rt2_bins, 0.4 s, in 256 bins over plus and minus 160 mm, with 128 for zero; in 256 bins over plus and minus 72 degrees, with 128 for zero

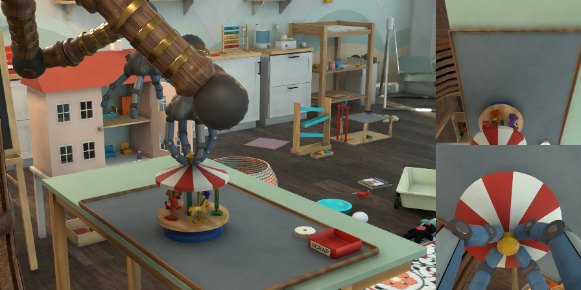R 460 -7 220, 0 0 -100, -1 -100 0, 29, tips 0 -24 178, 24 0 178, 0 24 178, -24 0 178. L 441 293 295, 0 0 -100, 58 82 0, 195, tips 0 137 159, 137 0 162, 0 -137 162, -137 0 162. Camera -140 -1477 679, 40 88 -26, 91 -42 -1

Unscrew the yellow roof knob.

0 129 128 128 128 128 162 241 128 135 124 118 128 122 128 118 122 139 128 122 128 128 128 128 128 128 0 128 128 128 128 128 128 128 128 128 128 128 128
